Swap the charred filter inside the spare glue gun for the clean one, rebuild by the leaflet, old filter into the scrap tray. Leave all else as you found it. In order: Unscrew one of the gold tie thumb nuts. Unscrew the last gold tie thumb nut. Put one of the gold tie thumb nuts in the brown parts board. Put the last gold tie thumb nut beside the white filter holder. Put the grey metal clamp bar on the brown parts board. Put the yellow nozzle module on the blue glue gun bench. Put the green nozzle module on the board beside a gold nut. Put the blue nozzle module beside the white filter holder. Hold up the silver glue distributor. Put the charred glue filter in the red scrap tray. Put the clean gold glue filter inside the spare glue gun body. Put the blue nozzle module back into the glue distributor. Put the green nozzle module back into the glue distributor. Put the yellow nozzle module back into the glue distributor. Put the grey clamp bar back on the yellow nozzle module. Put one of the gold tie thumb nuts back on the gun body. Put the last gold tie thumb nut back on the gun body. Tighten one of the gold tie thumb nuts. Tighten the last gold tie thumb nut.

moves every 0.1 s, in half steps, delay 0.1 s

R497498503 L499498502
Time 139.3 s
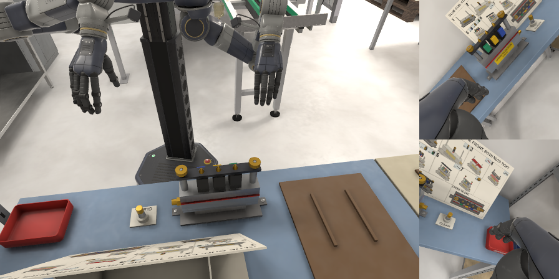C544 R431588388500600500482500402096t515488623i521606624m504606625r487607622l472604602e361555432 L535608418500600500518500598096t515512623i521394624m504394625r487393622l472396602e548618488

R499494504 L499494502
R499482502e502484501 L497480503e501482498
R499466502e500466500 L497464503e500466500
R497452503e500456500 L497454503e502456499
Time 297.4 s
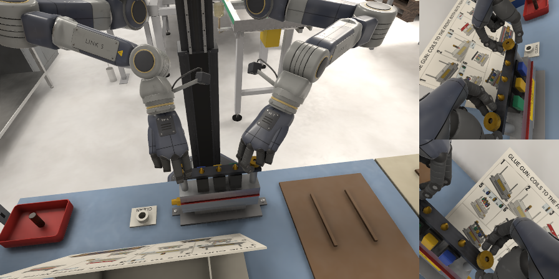C544 R480611344499600501535501406030t515524625i524569626m506570625r491539563l479539558e399541390 L523611349500600500567500574031t515476624i524431626m506431625r490460563l478461557e600562418

R500498500501430498500r500500502 L499498504500430500500r500500502l501500502
R501496498501432498500 L498500499500432500500
R500498500499432498500r500501501 L498500499500430500500r500499501l500500502
R500498500499430498500r499501501 L499498502500428500500r500499501l500500501
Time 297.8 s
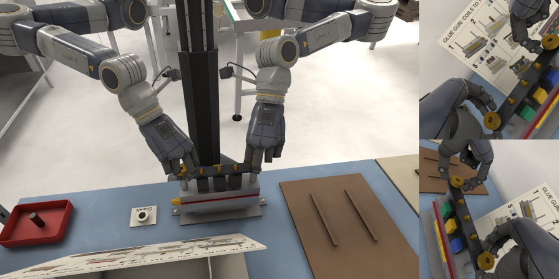C544 R481610344500600500578500437030t516524625i524569626m506570625r491539565l478539559e391547394 L523611349500600500519500598031t515476624i524431626m506431625r490461565l479461559e598557415

R499498502500428500500e511594491 L499498502500428500500e454490454
R499500502500422500500e534602480 L499498502500422500500
R499502504500410500500 L501500502500410500500
R499500502499398502500 L499500502502400501500e413506441
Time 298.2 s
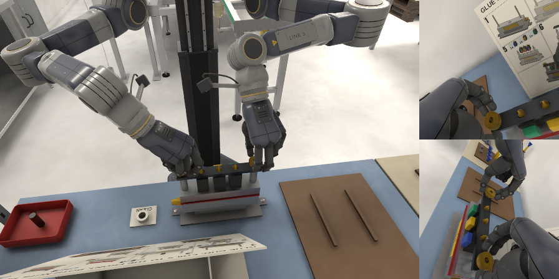C544 R480610344500600500600500490030t516524625i524569626m506570625r490540566l478539559e393565392 L523610349500600499462500592031t515476624i524431626m506431625r490460566l479461560e588556405

R501500502498394501500 L499502502502394499500
R501498502498402499500t499506500i500495500m500495500 L501500504502400499500t500495500i499506500m500505500
R501498502500418500500 L500500506502418499500
R501496502499442502500t500506500i500494500e567478475 L500500506501444498500t500495500i500506500m500505500e447416483
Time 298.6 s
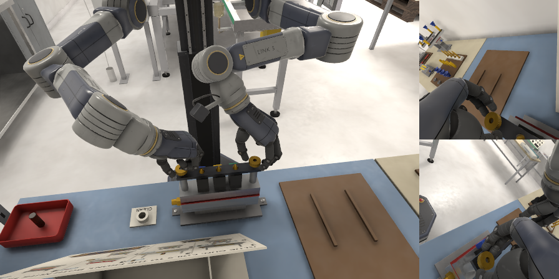C544 R480611344501600500579499561025t515527625i524567626m506568625r490540566l478539559e410568383 L523610349500600500409500541026t515474624i524433626m506433625r490460566l479461560e570559395

R501496502499472502500t500500499i500494500m500495500 L501498504500474500500t500496500i500501500m500501500
Ri500499500m500495500 L501494504t501500500i500503499
R499498504 Lt501490497i499505498m500504498r500500499l500500499
Rt501511498i499494498m500498499r500500499 Lt502482494i498511496m500509496r500500497l500500497
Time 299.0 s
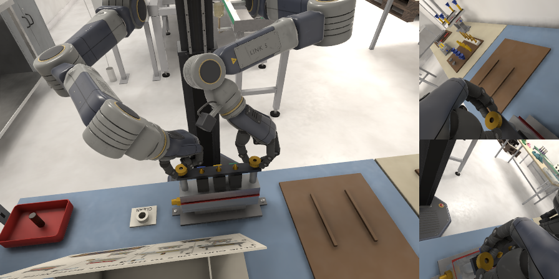C544 R480610344501600501566499575022t515526624i524564626m506563626r490540566l478539559e418565380 L523610349500600500403500524022t515472625i524435626m506435626r490460566l479461560e563548393

R498500501498522501500t501518495i499491497m500496497r500500497l501500497 L499498502500522500500t502475491i497515496m500512495l501500497e509474507
R498500501498564501500t501516496 L499498502500564500500r500500497e538452521
R499500502500596500500t502517496i498490497m500494497r500500497e411518538 L501498502500594500500i498514496r500500497l501499497
R499498502500606500500t504518495i498489497m500492497r500500497l501500498 L501500502500604500500
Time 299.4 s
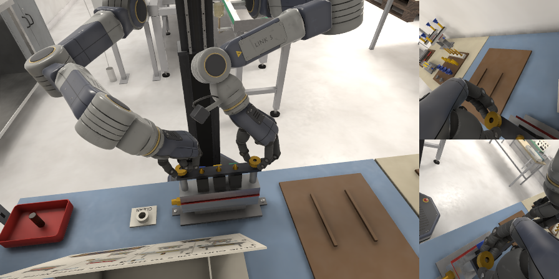C544 R480611344500600500587501550019t513529624i525563626m506564625r490540563l479539557e411567383 L523611349500600500416500554018t515470624i524436626m506437625r490460563l479461557e567543395

R499498502500604500500t505521494i498488496m500490496l501500498e419500546 L499500502500604500500r500500497
R501500502499598498500t505522492i497486495m500489495r500500497l500500498 L499498502499598502500r500500497l500500498
R501498502499592498500t505525491i497484495m499488495r500501497l500500498 L499498502499590502500
R501498502498584499500i497485495l500500498e471458517 L499498502499584502500r499499497l500500498
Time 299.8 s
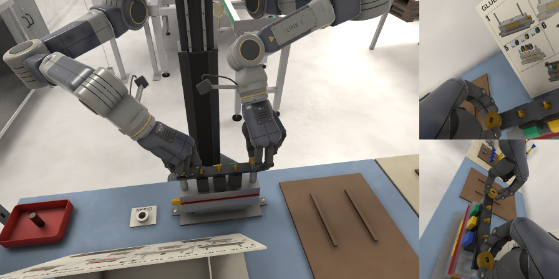C544 R480611344500600500597500476018t514530624i524563625m506563625r490540560l479540554e393567392 L523611349501600500476500597018t515470624i525437626m506437625r491460559l479460554e585540405

R501498502500578500500t505525491r500501497l500501498 L499500502499580502500
R499498502501576498500t506525491r500501498l500501498e501472496 L499500504499576502500e538516535
R499498502500574500500 L499500504500572500500r500499499l500499499
R501500504500572500500 L499498502500570500500
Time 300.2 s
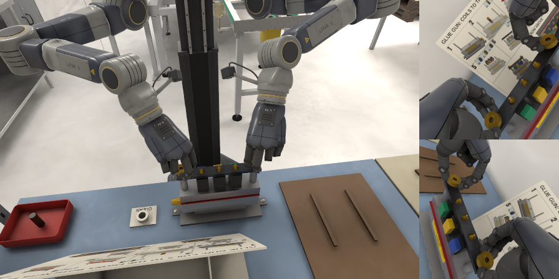C544 R480611344500600500567500426018t514529624i524563626m505562624r490541557l478541552e389559394 L523611349501600500535500594018t515470624i525437626m506436625r490459557l479460552e596543415

R501498502498570499500m500490496r500501499l500501499 L499498502501570502500
R501498502500570500500 L499498504499570502500r500499499l500499499
R501498502500572500500e555490465 L497498503499570502500e494592490
R501498502500576500500r499501499 L498498501500574500500e475606477
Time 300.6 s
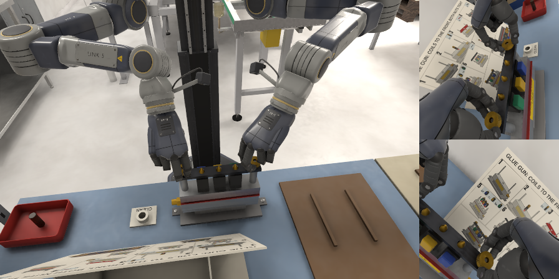C544 R480611344500600500519500402018t515529624i524563626m505562625r490542556l478541551e396556389 L523611349500600500578500563018t514470624i525437626m506436625r490458556l478459551e600552418

R501500502500586500500 L499498504500586500500
R499498502500598500500e594506459 L499500504501598498500
R499500502502604501500e603502464 L499500504501606498500
R499500502501604502500t504520494i498488497m500493497 L499500504500604500500t503482494i498510497m500508497r500499500
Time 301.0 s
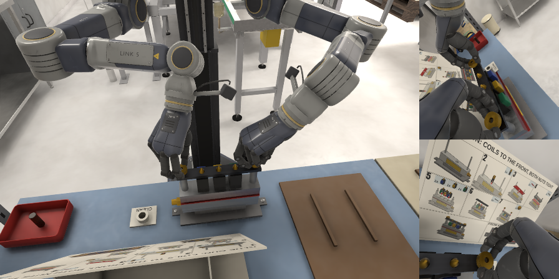C544 R480611344501600500453500412018t515529624i524563626m505562625r489543556l478542551e412556382 L523611348500600500600500500018t514470624i525437626m506437625r490458556l478458551e593568411

R499500502501590502500t501507498i499496499m500498499 L499498504500590500500t501494498i499503499m500503499r500499500
R499498502501562502500t500499500i500501500m500501500 L499498504498562499500t500501500i500499500m500499500r500501500
R499498502502494501500t501498500i500503500m500502500 L499500504499492498500t500502500i500498500m500498500r500501500
R499498504500428500500t502498500i500504500m500503500e456376515 L501500504501426498500t500502500i500496500m500496500e563514542
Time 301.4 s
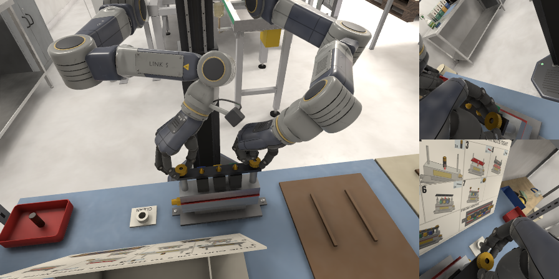C544 R480611344500600500415500447021t513527624i524564626m505563625r489543556l478542551e429559378 L523611348499600500586501449022t514473624i525436626m506436625r490458556l478458551e578566399

R498500506500398500500t502497500i500505500m500504500e429356526 L501498504501398498500t500503500i500496500m500495500
R496498507502394501500t501497500i500505500m500504500r500499504l501499504 L501496504498394499500m500497500
R499498504502400501500i500503500m501503500l500499503 L499498502498398499500i500496500r500500501l500500501
R498500499502406499500t501500500r501498507l501498506e414502534 L498500499499406502500t501501500i499498500r500500503l501502503e546480544
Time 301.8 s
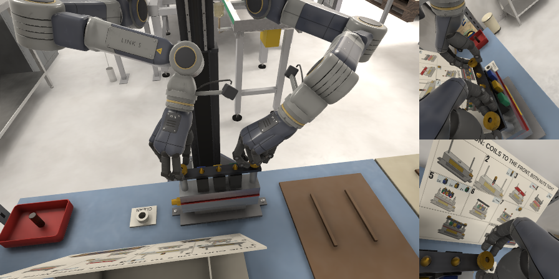C544 R481611344499600500473499404030t515524624i524569626m505568625r490542558l478541553e415540382 L524611349501600500598499521029t514475624i525432626m506431625r490458556l478458551e593568411

R498500499501414498500t500501500r500499504l500500503 L498500499499414502500
R499498502501420498500r500500502l500500503e435510534 L498498501498420499500r500500504l501502503
R501498502501422498500r500500502l500500502 L499498504498422499500r500500504l500501505e504468501
R499498502501426498500r500500502 L499498504499426502500
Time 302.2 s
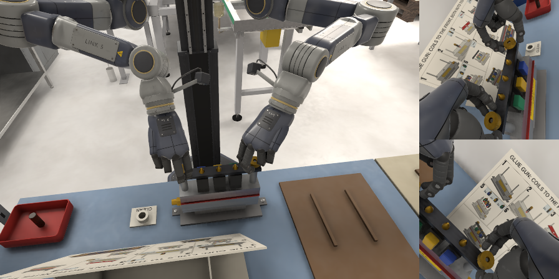C544 R480611344499600500537501407030t515524624i524570626m506569625r490541562l478540557e398541390 L523611349501600500566499576030t515476624i524430626m506431625r490458560l479461554e600561418

R498498499501432498500r500499503 L499498502499430502500i500501499m500499500r499500503
R499496498499434498500r500500502l501500501e476536510 L500498500500432500500l500500502
R501498498499432498500 L498498499500432500500r500500502
R500498500501430498500e495580495 L498500501500430500500l501500502
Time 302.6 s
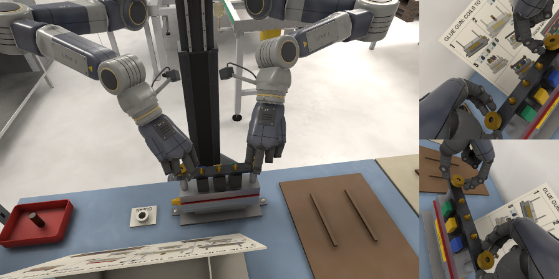C544 R480611344499600500579500438030t515524624i524570626m506569625r490540565l478540559e390546394 L523611349500600500518500598030t515476624i524431625m506430625r490458563l478461558e598557415

R501500502500428500500l500499501e511604491 L499500502500428500500r500501501
R499500502500420500500e537600479 L499500502500420500500r500501501
R499500502499408502500 L499500502502408499500
R499500502499398502500 L499500502502398499500r500501501e411506440
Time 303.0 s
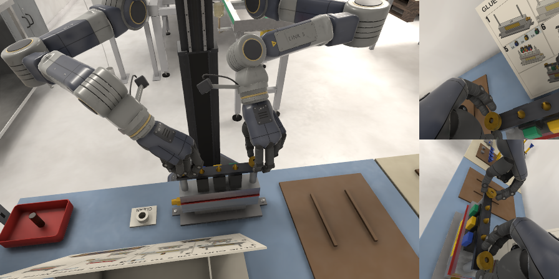C544 R480611344500600500600500492030t515524624i524570626m506569625r490540566l478539560e393565392 L523611349500600499460500592030t515476624i524431625m506430625r490459565l479461560e588556405

R501500502500394500500 L501500504502394501500
R501498502500402500500t500505500i500493499m500495500 L501500504501404498500t500496500i500503500m500504500
R501496502498420499500e584476465 L500500506502420499500e428434476
R501496502498446501500t500505500i499494500 L500500506502446501500i500503500m500504500e450412486
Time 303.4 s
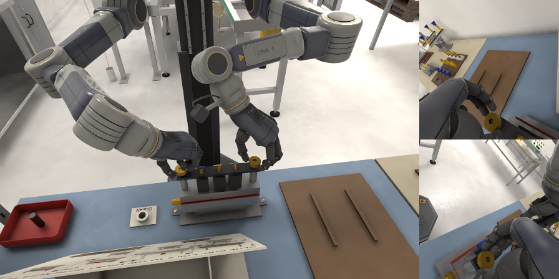C544 R480611344501600501578499562025t515527625i524566625m506567625r490540566l478539560e411568383 L523611349500600501409500541027t515474624i524432625m506432625r490460566l479461560e570559395

R499496504499476502500t500500499i499500500m500495500 L501492502498474499500t500497500i500503500m500505500
Rt500501500i499499500m500499500 L499498504t501501500i500503500
R499498502499500502500t501511497i499495498m500496498r500500499l501500499 L499498502502500501500i500503500m500505500
Rt502520494i499491497m500493496r500500497l501500497 L499500502t501499500i500499500m500501500
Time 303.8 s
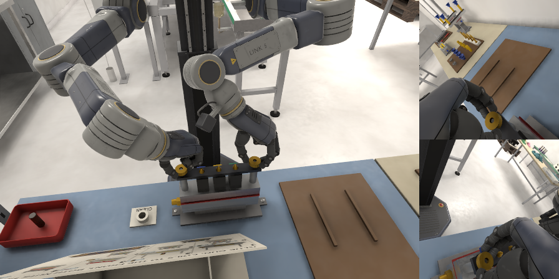C544 R480611344501600501566499575023t515527625i524565626m506564626r490540566l478539560e418565380 L523611349501600500403501524023t515474624i524435625m506436625r490460566l479461560e563548393

Rt501517495m500493497 Lt501488498i499503499m500504498r500500499l500500498
R499500504500524500500t501518495i499491498m499492497r500500497l501500497 L498500501500526500500t502479494i498508498m499508496r500500497l500500497e512474508
R499500504500568500500t501517495r500500497l501501497 L499500502500568500500t503474491i498511496m499512494e542454522
R499500504498598499500t502518495 L499498502499596502500t502476492r500500497l501500497
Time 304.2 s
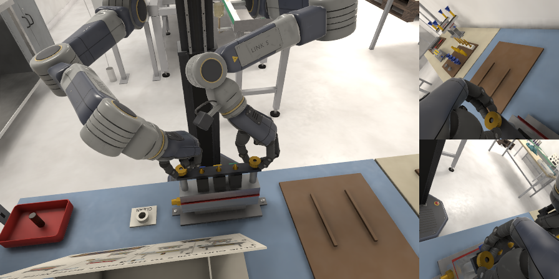C544 R480611344500600500577500564019t514530624i524564625m506563625r490540562l479539556e416565381 L523611349500600501408500539019t515471624i523436625m506437625r490460564l479461558e564545393

R499500502498606499500t503519494i498490497m500492497r500500497l500500498e408516547 L500498500499606502500i499512496m500512495r500500497
R502500501500604500500t505521493i498489496m500490496r500501497l500500498 L500498500499604502500l501499498
R499500502500598500500t505524492i498488496m500489496l500500498e438484539 L499498502498596499500r500500497l500500498
R499498502498590499500t505524491i498488496m500489495r500501498l500501498 L499498502498590499500l500500498
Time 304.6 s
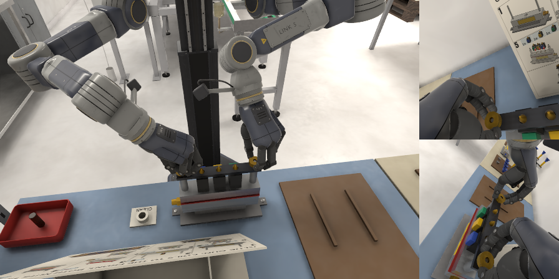C544 R480611344499600500600501491018t514530624i524564625m506563625r490541559l479540553e396568390 L523611349500600501461500592018t515470624i524436625m506438625r490460561l479460555e581540402

R499498502499582498500r500501498 L498498501499584502500
R499500502501578498500l500501499 L498500501501578502500r500499498l500499498e549514542
R501500502500576500500 L497500503500574500500
R501500502500572500500i498487496r499501499l500501499 L497498503500572500500
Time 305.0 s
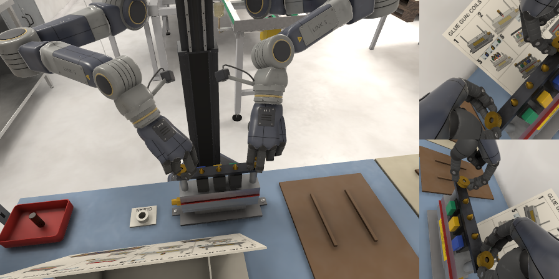C544 R480611344500600500576500435018t514530624i524564625m506563625r490542557l479541552e389560395 L523611349501600501523499597018t515470624i524436625m506438625r490460558l479460553e595542413

R499498502500570500500 L497498503499568502500r500499498l500499499
R499498502500568500500 L497498503499568502500
R501498502500570500500 L497498503499570502500
R499498502500572500500 L497498503498572499500t502476491r499498499l500499499e494586490
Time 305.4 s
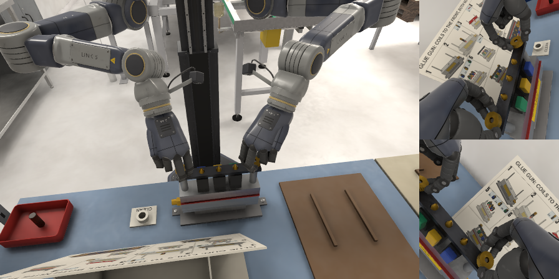C544 R480611344500600500533500405018t514530624i524563625m506563625r490542556l478541551e394556391 L523611348500600500569500573018t515470624i524436625m506438625r490459556l478459552e600549418

R499498502500576500500 L497498503498576499500e477604479
R499498502500586500500 L499498504500586500500
R500500500502598501500e597506458 L499500504502598501500
R499500502502606501500e605502465 L499500504501604498500
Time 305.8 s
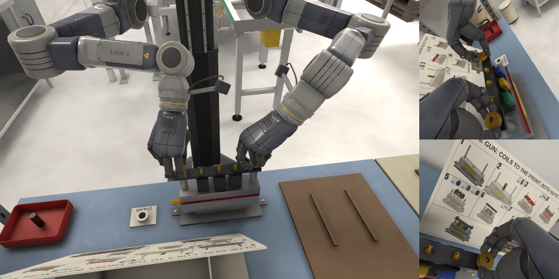C544 R480611344501600500472500404018t514530624i524563625m506563625r490542556l478541551e407556384 L523611348500600500598500520018t515470624i524436625m506438625r490457556l478458551e596567414

R499500502501604502500t504519494i498491497m500493497 L499500504500604500500t501482494i499509497m500509496
R499500502501590502500t502507498i499497499m500497499 L498498506500590500500t500494498i500503499m500503499
R499498504501562502500t501499500i500501500m500501500 L498498506500562500500t500501500i500499500m500499500
R499498504502494501500t501498500i500503500m500502500 L499500504499494498500t500501500i500497500m500498500
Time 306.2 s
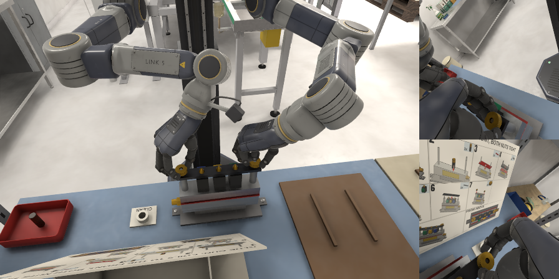C544 R480611344500600499416500445020t513528624i524563625m506563625r490542556l478541551e427558378 L523611348499600500587501451020t515472624i524436625m506438625r490457556l478458551e580566401

R499498504502428501500t501498500i500504500m500503500e459374514 L501500504499426496500t500502500i500496500m500496500e565514543
R498498506500400500500t501497500i500504500m500504500e435356526 L503498505501396498500t500502500i500496500m500496500
R496498507502394501500 L503496505500394500500i500499500
R498500506502398501500m500501500 L499498502498400501500e559496556
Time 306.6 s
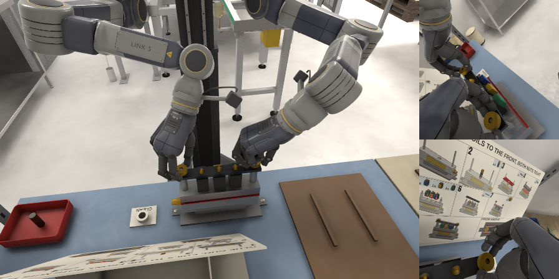C544 R480611344500600500454499411027t514525624i524567625m506567625r490542556l478541551e420542381 L524611349501600500600499501027t515474624i524432625m506433625r490457556l478458551e589568407

R496500499500406500500t501500500i500501500m500501500r500500503l500500503 L496500499498404501500
R498498499501414498500r500499504l500499503e424506535 L498500499500412500500m500499500e535462532
R499498502501420498500r500499503 L499498502500420500500t500501500i500499500r500501502l500501501
R499498502501422498500r500498506l501498505 L499498504498422499500i500499501r500502506l501502505e507466504
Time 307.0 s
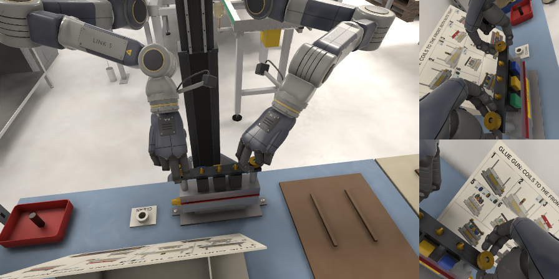C544 R480611344499600500522500403029t515524624i524569625m506569625r490542559l478541554e402540388 L523611348501600501576499565028t515475624i524433625m506432625r490457556l478458551e600564417

R499498502501426498500r500499505l500499503 L499498504498426501500r500502505l500502504
R500498500501432498500l500500503e471522517 L498498501499430502500r500502504l501502506
R501498498501434498500m500501500r500500502l500500502 L498498501500432500500i500499500m501499500r501502503
R501498498501432498500r500500502l501499502 L499498502500432500500r500501503l501500504
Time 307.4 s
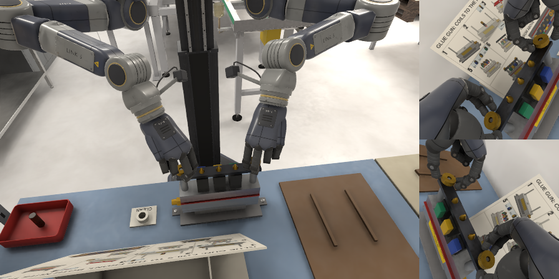C544 R480611344499600500570501429029t515524624i524569625m506569625r490540564l478540557e392543394 L523611349500600500530500595029t515476624i524431626m506431625r490460562l478461557e599557416

R500498500498430499500l501500501e493584496 L499500502500430500500r500500502l501500502
R499498502498428499500l501500501e511604491 L499500502500428500500r500500502
R499500502500420500500e537600479 L499500502501420498500r500500502
R499500502500408500500 L499500502501408498500
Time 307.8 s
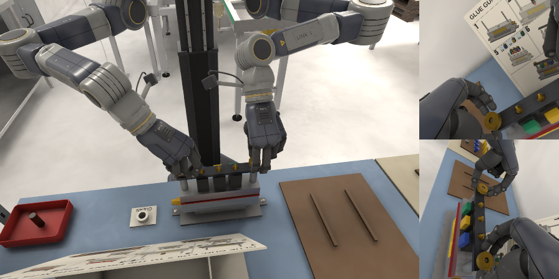C544 R480611344500600500597500475030t515524624i524569625m506570625r490540566l479539559e391560394 L523611349500600500477500597030t515476624i524430625m507431625r490461565l479461559e591556408

R499500502500398500500 L499498502500398500500r500499501e412508443
R501500502499394502500 L499500502502394501500
R503498503499402502500t500504500i499495500m500496500 L501502504502404499500t500496500i500505500m500505500
R501496502500420500500e587476464 L500502506502420499500e424434473
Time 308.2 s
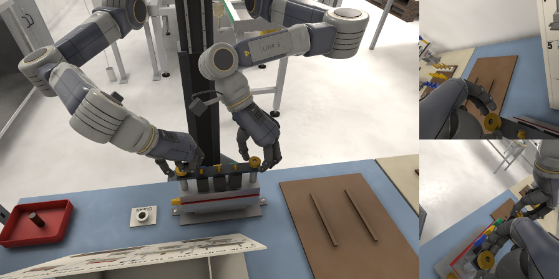C544 R480611344501600500587499549030t515524624i524569625m506570625r490540566l479539559e406568385 L523611348500600500416500554030t515476624i524430625m507431625r490460566l479461559e573558396

R501496504499446502500t500504500m500496500 L500500506502446501500t500496500i500506500m500505500e450410486
R499498504498476501500t500504500i501500500m500496500 L501492502498476499500t500499500i500506500m500505500
Rt500499500m500496500 L499498504500494500500t501500500i500506500m500502500
Rt500501500i500499500m501500500 Lt501494499i499503499m499503499
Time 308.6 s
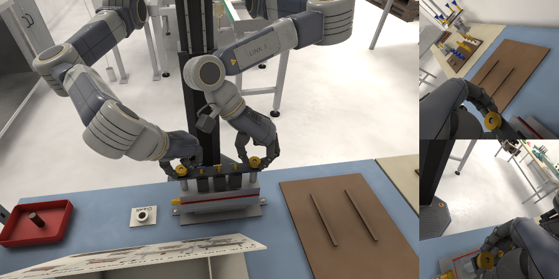C544 R480611344501600500566499575022t515528624i524565625m506565625r490540566l479539559e418565380 L523611349501600500403501524022t515473625i525437626m507436626r490460566l479461559e563548393

Rt501510497i499494498m500496498r500500499l500500499 Lt501484496i498506498m499507497r500500498l500500498
R499500502499524502500t502519495i498491498m500493497r500500497l500500497 L498498501502526501500t502475492i498510496m499511495r500500497l500500497e512474508
R499500502499568502500t501515496i499493498m499494498l501500497 L499498502500568500500t502475491i498512495m499512494e542452522
R499498502498598499500t501516495i499492498m499493497r500500497 L501498504500598500500t502475491i498514495m500513494r500500497l501499497
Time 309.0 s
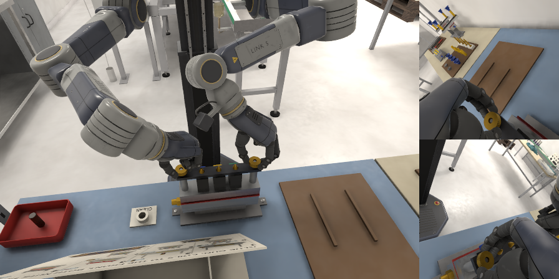C544 R480611344500600500577500564020t515529624i524564625m506564625r490540564l479539558e416565381 L523611348500600501408500538019t515471624i524438625m506436625r490460564l479461557e564545393

R499498502498606499500t501517495i498491497m500492497r500500497l501501498e406514549 L501496504500606500500i498513496r500500497
R501498502500604500500t502519494i498490497m500490496l500500498 L501496502499602502500l501499498
R501498502500596500500t503521493i498488496m500490496r500500497l500500498e438484539 L501498502499596502500r500500497l500500498
R501498502499590498500t504523492i498488496m500490496r500500497l500500498 L499498502499590502500
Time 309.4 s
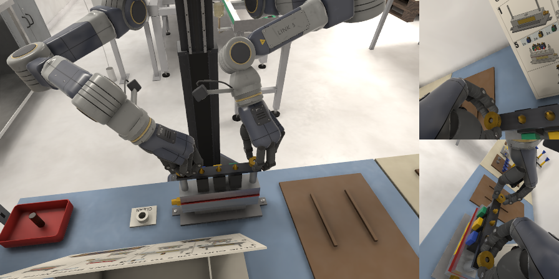C544 R480611344499600500600501491019t514530624i524564625m506564625r490540561l479540555e396568390 L523611349500600500461500592018t516471624i525438626m507437625r490460561l479460555e580540402

R501498502499584498500l500501498e473456515 L499498502500584500500t501475491r500499497l500500498
R501498502500578500500r500501497l500501498e488462505 L499498504500580500500
R501498502500576500500 L501498504499576502500
R501498502500572500500 L501498502499570502500r499499499l500499499
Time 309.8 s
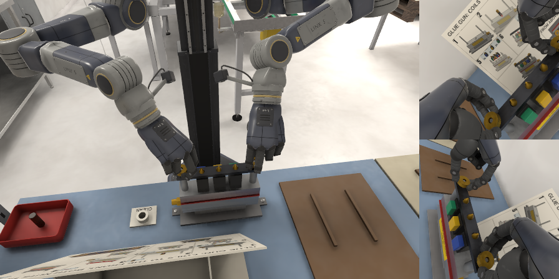C544 R480611344499600500576500435018t514530624i525563625m506564624r490541558l478541552e389560395 L523611349501600500523499597018t515470624i525438626m507436625r491459558l479460552e594541413

R501498502500568500500r500501499l500501499 L499496502499568502500
R500498500500568500500 L499498502499568502500
R500498500500570500500e546488469 L499498502499568502500r500499499l500499499e507532504
R499498502500572500500r500501499 L499496502499570502500
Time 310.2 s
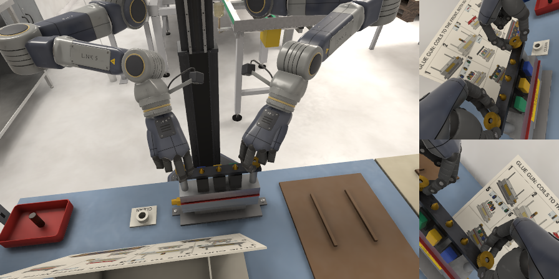C544 R480611344500600500533500405018t514530624i524563625m506564624r490542557l478541551e394556391 L523611349500600500569500573018t514470624i525438626m507436625r490458557l478459552e600548418

R499498502500576500500 L500496500500574500500e481634480
R500498500499588502500 L500498500500586500500
R500498500499598502500e598500460 L501498502500598500500
R500498500500604500500e605502466 L499498502501604498500
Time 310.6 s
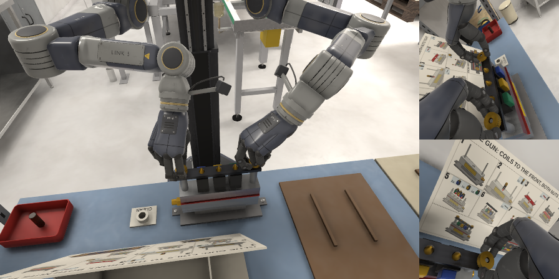C544 R480611344500600500471500404018t513530624i524563625m506564625r490542556l478542551e407555383 L523611349500600500598500520018t515471624i525438626m507436625r490458556l478458551e596567414

R499498502502604501500t505518495i498492498m499492497e600480476 L499498502500604500500t501481494i498509497m499510496
R499498502501590502500t502506498i499497499m500497499e587454486 L499498502500590500500t501493498i499503499m500503499
R499498502501562502500t500499500i500501500m500501500e562462494 L499498502498562499500t500501500i500499500m500499500
R499498502502494501500t500498500i500502500m501502500 L499498504499492498500t500502500i500498500m500498500
